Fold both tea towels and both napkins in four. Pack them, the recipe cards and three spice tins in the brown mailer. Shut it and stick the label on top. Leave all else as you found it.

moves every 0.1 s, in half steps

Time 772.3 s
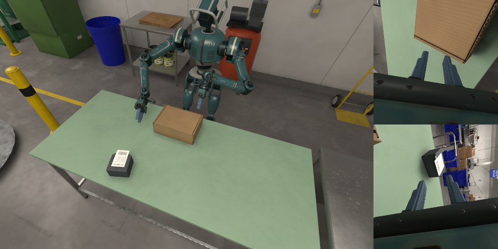C548 R426727458490532406496405469040e426684581 L527714476480582446529558576030e609693511

L501500497502500499500
hold
hold
hold
R498500501 B501500501
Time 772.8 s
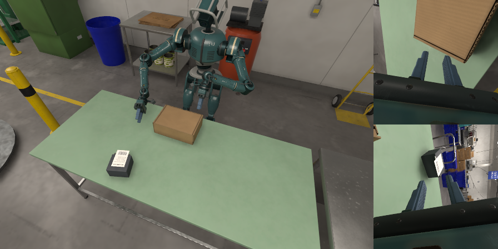C548 R426727458490531406497405469040e427685581 L528714475480582447529557577030e609693511

R495500504 B501499502
R493500509 B501499504
R491500512500502500500 B501499505
R490500514 L501500502 B502499507
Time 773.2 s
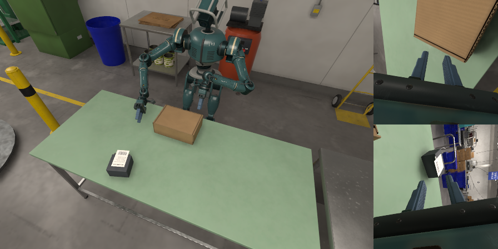C548 R426727458491531405497405469040e426685581 L528714475480582446528557577030e610693511

R487502517500504500500 B502498508
R484502521500506500500 B503497510
R481500524 B503497512
R481498526500504500500 B503497513
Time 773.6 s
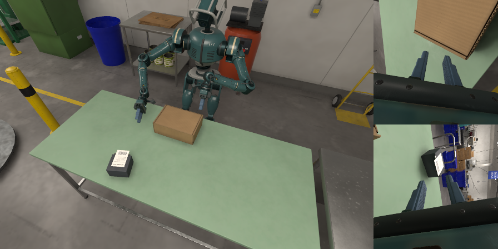C548 R426727458490531405497405469040e423685580 L531714474482582446526557578030e611693512

R478500529500506500500 B503496514
R478500533500508500500 B504496515
R474502535500508500500 B505496517
R474502535500506500500e482494534 B505496518
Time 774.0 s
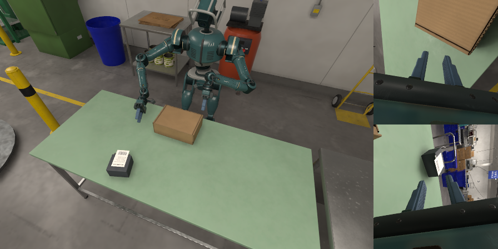C548 R425727458490531406497405469040e419685580 L535714472484582445523557579030e614693514

R473500537500506500500e480490534 B505495519
R468500543500508500500 B505495520
R467500545500510500500 B505495521
R467502545500510500500 B506495523
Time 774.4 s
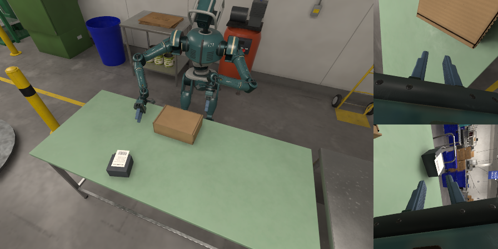C548 R425727458490531406497405469040e414683579 L540714471487582444518557580030e617693517

R467500545500510500500 B506494523
R466502548500510500500 B506494524
R462502549500510500500 B506494524
R463502551500510500500 B506494525
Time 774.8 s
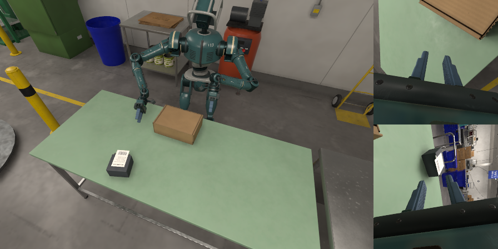C548 R425728458489531406497405469040e409682577 L547714469491582444512557581030e620693521

R463500551500510500500 B507494525
R464500553500510500500 B507494525
R463500551500510500500 B507494526
R463500551500510500500 B506494526
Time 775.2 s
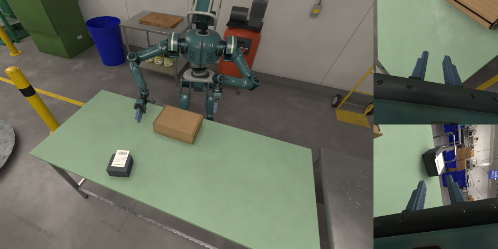C548 R425727458489531406497405469040e404680574 L554714468495582443506557582030e623693524

R462502554500510500500 B506493526
R462502554500510500500 B507493526
R463502551500510500500 B507494526
R463500551500512500500 B507494526
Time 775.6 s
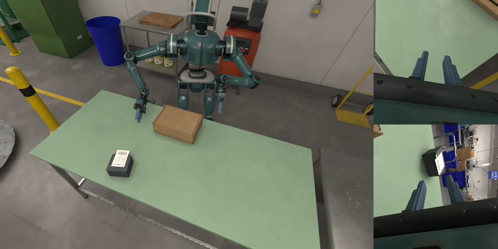C548 R425728459490531405497405469040e400676571 L562714467500582443500557582030e626693529

R465500551500512500500 B506494525
R463500551500510500500 B506494524
R464502549500510500500 B506494523
R466500548500510500500 B506494523
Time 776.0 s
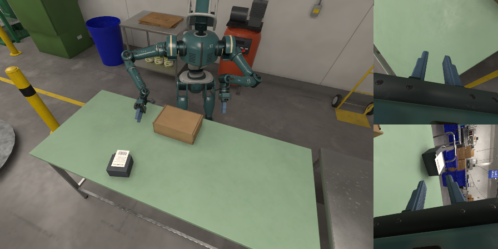C548 R425727459489531405497405469040e398672567 L569714467504582443494557582030e628693533

R467502545500508500500 B506494523
R468500543500508500500 B506495522
R470502542500508500500 B506495521
R472500540500508500500 B505495520
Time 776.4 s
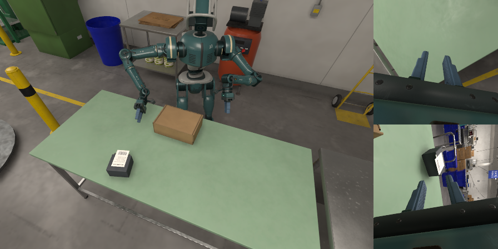C548 R425727459490531405497405469040e396667561 L575714467507582443489557581030e630693537

R471502538500508500500 B504495518
R472500535500508500500 B504496517
R476500534500508500500 B504496516
R478500529500506500500 B504497515
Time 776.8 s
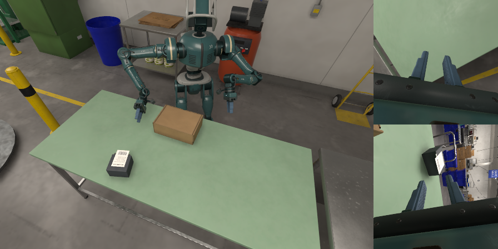C548 R424727459489531405497405469040e395662557 L580714468510582444485557581030e632693540

R482502527500506500500 B504497514
R481502526 B503497513
R484500521500504500500 B503497511
R485500518500504500500 B502498509
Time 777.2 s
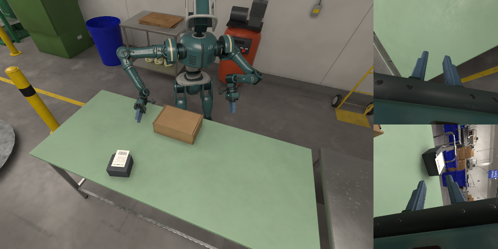C548 R425727459490531405497405469040e395659553 L584714468512582444482557580030e633693543

R491500516500504500500 B502498507
R491500512 B502498506
R493500509500502500500 L500500500 B501499505
R494502506 B501499503
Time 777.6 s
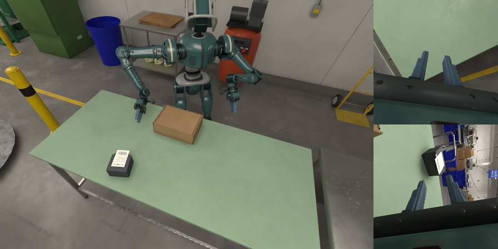C548 R425727458489531405497405469040e395658551 L585714468514582445481557580030e633693544

hold
hold
hold
hold
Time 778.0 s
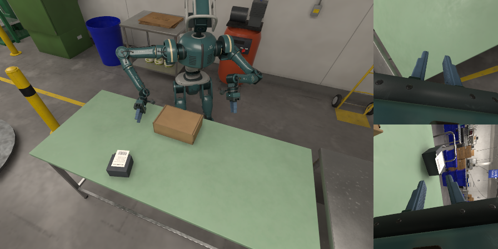C548 R424728459489531405497405469040e395657551 L586714468514582445480557580030e633693544

R486508486498498501490
R472518468496498499500
R458528447494496500500
R453532432492496501500
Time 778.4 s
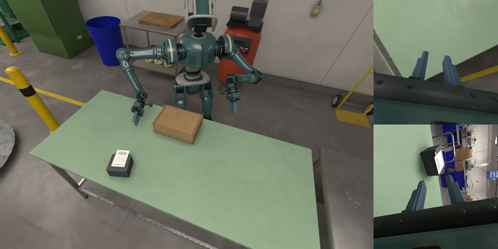C548 R420731453491528404497404472040e396661549 L586714468514582445480557580030e633693544

R454532423490496501500
R459530421489496500500
R468528420491496499500
R475528418494498500500
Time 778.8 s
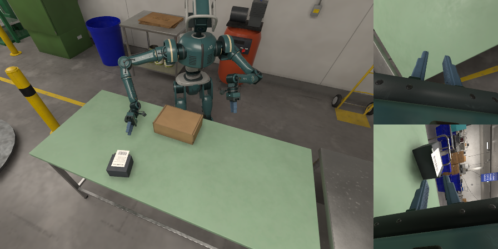C548 R411738437494522403498402478030e399671540 L586714468514582445480557580030e633693544

R487526409494500500500
R497522408494500500500
R503516425
R504510450496502501500
